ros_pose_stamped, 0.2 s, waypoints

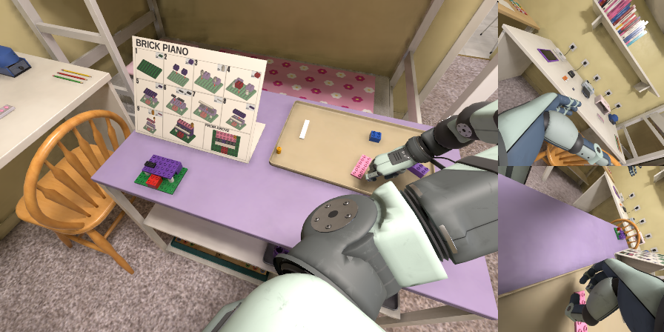R 78 -559 55, 2 -20 -98, 67 73 -14, 11, tips 14 23 91, 14 57 92, 5 37 63, -8 33 55. L 500 260 257, 78 -62 9, -61 -73 31, 81, tips 13 10 103, 18 -89 104, 3 -89 105, -11 -90 102. Base. Head -47 53. Camera 101 -55 590, 41 -44 -80, -74 -68 0
right_pose: {position: {x: 0.0781, y: -0.5593, z: 0.0550}, orientation: {x: 0.356, y: 0.929, z: -0.090, w: 0.044}}
right_gripper: {position: 0.0113}
right_thumb: {thumb_x: 0.0139, thumb_y: 0.0226, thumb_z: 0.0909}
right_index: {index_x: 0.0142, index_y: 0.0565, index_z: 0.0918}
right_middle: {middle_x: 0.0055, middle_y: 0.0365, middle_z: 0.0625}
right_ring: {ring_x: -0.0084, ring_y: 0.0335, ring_z: 0.0551}
left_pose: {position: {x: 0.5005, y: 0.2598, z: 0.2566}, orientation: {x: 0.666, y: -0.118, z: 0.649, w: 0.350}}
left_gripper: {position: 0.0806}
left_thumb: {thumb_x: 0.0126, thumb_y: 0.0103, thumb_z: 0.1033}
left_index: {index_x: 0.0178, index_y: -0.0890, index_z: 0.1043}
left_middle: {middle_x: 0.0033, middle_y: -0.0895, middle_z: 0.1053}
left_ring: {ring_x: -0.0106, ring_y: -0.0901, ring_z: 0.1021}
base: {forward: 0.0000, left: 0.0000, turn_left: 0.000}
head: {pan: -0.827, tilt: 0.928}

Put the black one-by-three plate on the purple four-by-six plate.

right_pose: {position: {x: 0.0270, y: -0.5854, z: 0.0522}, orientation: {x: 0.344, y: 0.937, z: -0.050, w: 0.016}}
right_gripper: {position: 0.0112}
right_thumb: {thumb_x: 0.0138, thumb_y: 0.0227, thumb_z: 0.0909}
right_index: {index_x: 0.0138, index_y: 0.0571, index_z: 0.0918}
right_middle: {middle_x: 0.0055, middle_y: 0.0366, middle_z: 0.0619}
right_ring: {ring_x: -0.0084, ring_y: 0.0340, ring_z: 0.0548}
left_pose: {position: {x: 0.5005, y: 0.2596, z: 0.2568}, orientation: {x: 0.665, y: -0.118, z: 0.649, w: 0.350}}
base: {forward: 0.0000, left: -0.0001, turn_left: 0.000}
head: {pan: -0.825, tilt: 0.928}
